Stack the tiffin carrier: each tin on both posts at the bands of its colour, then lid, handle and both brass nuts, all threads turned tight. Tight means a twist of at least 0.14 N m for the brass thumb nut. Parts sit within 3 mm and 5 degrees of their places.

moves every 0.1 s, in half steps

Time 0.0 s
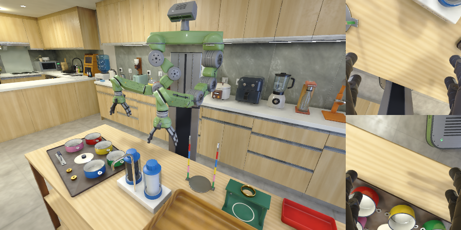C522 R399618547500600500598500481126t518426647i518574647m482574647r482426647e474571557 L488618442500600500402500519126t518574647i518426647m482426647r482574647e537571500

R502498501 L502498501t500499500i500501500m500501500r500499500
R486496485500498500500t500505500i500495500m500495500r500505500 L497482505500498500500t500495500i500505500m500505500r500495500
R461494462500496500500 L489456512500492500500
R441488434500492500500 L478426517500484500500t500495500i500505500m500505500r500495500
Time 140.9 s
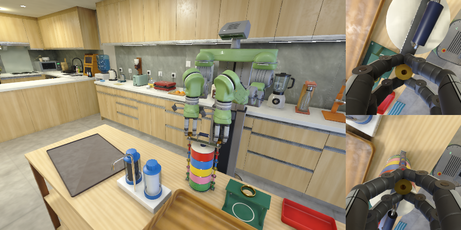C522 R523594421500600500514500599000t519494646i518507646m482506646r482493646e542551493 L553594404500600500514500599000t519507646i518494646m482495645r482508646e600556461

R500514503500508500500 L500512503500508500500
R500508503500548500500 L500508503500548500500
R500502503500592500500 L502502504500592500500
R500500503500614500500i500493497 L502498504500614500500
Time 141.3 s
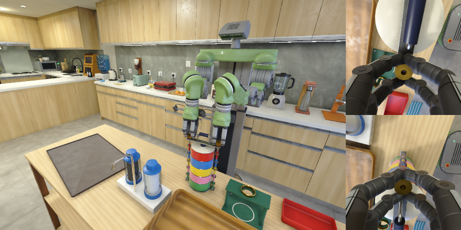C522 R523596420500600500547500588000t519493646i518506646m482507646r482494646e542554493 L553596404500600500546500589000t519506646i518494646m482495645r482508646e601555461

R499500504500610500500e496518492 L502498504500612500500
R501500506500570500500e496504495 L502498504500570500500e498494499
L502498504499526502500
R501500506499504502500
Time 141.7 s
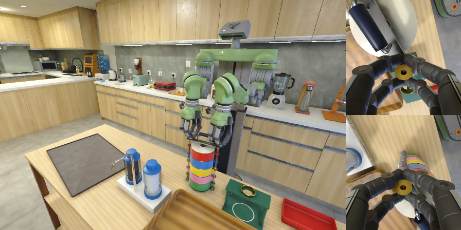C522 R523596420500600500585500553000t519493646i518506646m482507646r482494646e542556492 L553596404500600500585500553000t519506646i518494646m482495645r482508646e601554462

R500498503m500492497 L502498504500500500500
hold
hold
hold
R499496504t500502499i500497498m500496498r500502498 L500496503t500499499i500504498m500502499r500497499
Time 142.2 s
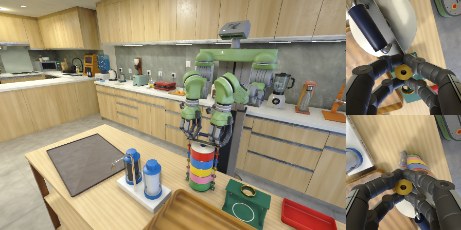C522 R523596420500600500585501553000t519493646i518506646m482507646r482494646e542556493 L553596404500600500585500553000t519506646i518494646m482495645r482508646e601554462

R499492504t500496500i500504500m500503500r500495500 L500490503t500505500i500497499m500495500r500503500
R499486504500494497500t500492501i500509501m500508501r500491501 L502486504500496500500t500508500i500492500m500490501r500507501
R498482506494464491500t500492500i500509501m500508500r500491501 L505482503506478509500t499508501i500491501m500490502r500507501
R497482508487430484500t500494500i500508501m500507500r500493501 L508484503510460517500t499506501i500491501m500491502r500507501
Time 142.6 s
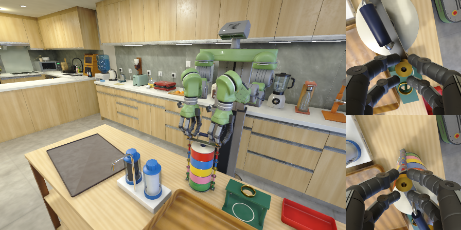C522 R522594421504600497574499567012t519486646i518514647m482514647r482486646e541555493 L553594404495600503579502562012t518514646i518487647m482486647r482514647e602553461

R498488506485406487500t500498500i500503500m500503500r500497500 L507488500511444515500t500502500i500496500m500497500r500503500
R499492504483394493500e489492502 L506492499513436509500i500499500r500501500e510508485
R500496503484386501500e492496501 L504496501512434504500e504502491
R500498503484386506500 L503500502508434499500i500501500
